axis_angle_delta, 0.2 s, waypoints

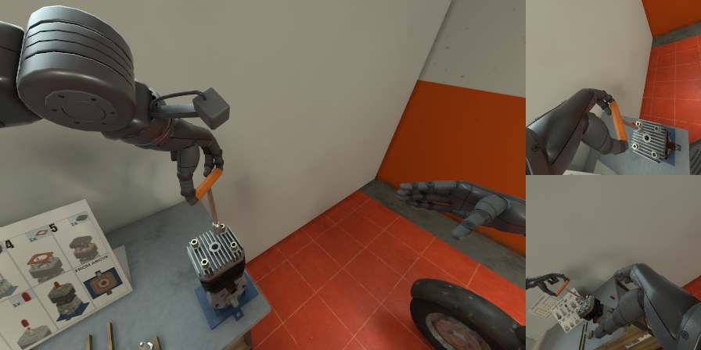R 279 -354 370, 1 98 -17, 100 -2 -6, 96, tips 15 -12 123, 21 106 124, 4 106 125, -13 107 122, -28 104 102. L 369 49 410, 0 0 -100, -93 38 0, 68, tips 15 -5 125, 24 -98 125, 6 -78 124, -10 -43 56, -22 -41 51. Base. Camera 76 -15 639, 79 -12 -61, -15 -99 0

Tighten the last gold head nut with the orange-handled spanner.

right position: 0.0 0.0 0.0; thumb: 0.0 0.0 0.0; middle: 0.0 0.0 0.0; ring: 0.0 0.0 0.0
left position: 1.9 -0.8 0.0; rotation: -0.20 -0.16 0.97 2.6; gripper: 5.3; thumb: 0.3 -2.4 -0.2; index: -0.2 2.2 0.1; middle: 0.0 0.0 0.0; ring: 0.0 0.0 0.0; little: 0.1 0.1 0.1
base: 0.0 0.0 0.0
